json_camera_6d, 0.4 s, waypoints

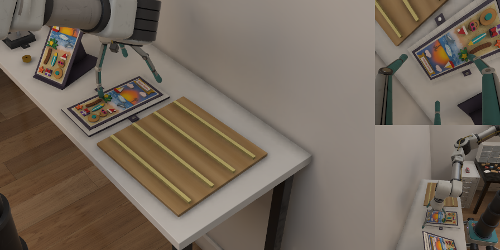R -170 -143 1519, 17 65 74, -93 -15 35, 175, tips 0 -96 200, 83 48 199, -83 48 200. Base. Camera 925, 0 -76 -65
{"arm": {"position": [-0.170, -0.143, 1.519], "rotation": [-0.338, 0.744, -0.577, -0.925, -0.151, 0.348], "gripper": 0.175, "thumb": [0.000, -0.096, 0.200], "index": [0.083, 0.048, 0.199], "middle": [-0.083, 0.048, 0.200]}, "base": [0.000, 0.000, 0.000]}

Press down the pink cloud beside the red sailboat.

{"arm": {"position": [-0.136, -0.164, 1.535], "rotation": [-0.337, 0.744, -0.576, -0.925, -0.150, 0.348], "gripper": 0.175, "thumb": [0.000, -0.096, 0.200], "index": [0.084, 0.048, 0.200], "middle": [-0.084, 0.048, 0.199]}, "base": [0.000, 0.000, 0.000]}
